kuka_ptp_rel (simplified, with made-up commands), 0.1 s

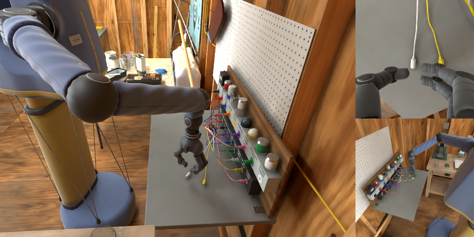R joints 83 36 -107 98 -72 -9 171, 735 -202 60, -1 -4 -100, 95 -32 0, 22, tips 0 -23 158, 15 21 160, -15 22 160. Torso joints 854. Base. Camera 874 -969 837, -21 81 -54, 97 26 1

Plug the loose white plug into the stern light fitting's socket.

PTP_REL {A1 -0.35, A2 0.06, A3 0.33, A4 -0.15, A5 -0.13, A6 -0.14, A7 0.22}
SET_torso({t1 1.1})
